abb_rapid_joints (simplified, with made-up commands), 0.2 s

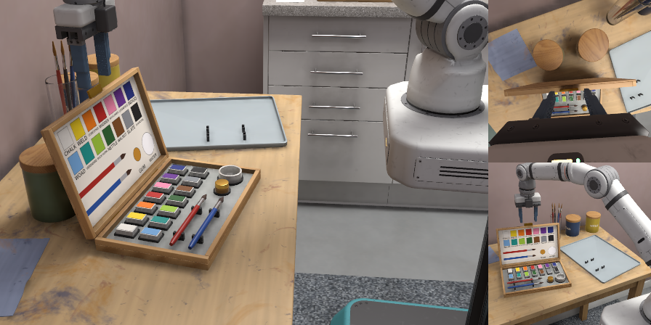R joints -28 47 56 0 77 34, 668 319 239, 0 -1 -100, -11 -99 1, 56. Torso joints 541. Base. Camera 256 1203 562, 16 -87 -46, -98 -18 -1
MoveAbsJ [-27.8,46.7,56.1,-0.3,77.2,34.3], v10, fine, tool0;
g_MoveTo 55.8;
Set_torso [541.5];
Set_base [0.0,0.0,0.0];

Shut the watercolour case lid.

MoveAbsJ [-27.9,46.9,57.6,-0.3,75.6,34.4], v80, fine, tool0;
g_MoveTo 49.8;
Set_base [0.1,0.0,0.0];
